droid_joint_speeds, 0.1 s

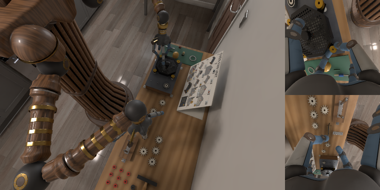R joints 80 85 -85 131 90 -97 -81, 494 -380 1136, 0 0 -100, -67 75 0, 40, tips 0 -30 179, 144 0 159, 0 30 179, -146 0 157. L joints 73 90 -115 127 -97 47 -112, 527 243 979, 12 -39 -91, -96 -27 0, 17, tips 0 20 178, 116 0 177, -3 -17 177, -125 0 173. Torso joints 428. Base. Camera 564 -538 1938, -10 39 -91, 98 22 -2

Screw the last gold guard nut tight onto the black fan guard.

[0.00, 0.00, 0.00, 0.00, 0.00, 0.00, 0.00, 0.79, 0.000, 0.000, 0.000, 0.000, 0.000, 0.000, 0.000, 0.000, 0.000, 0.000, 0.000, 0.000, 0.05, -0.02, -0.01, 0.08, -0.23, -0.02, 0.44, 0.98, 0.005, 0.100, 0.055, 0.000, 0.000, 0.000, -0.020, -0.130, 0.076, 0.002, 0.000, 0.011, 0.000, 0.000, 0.000, 0.00]
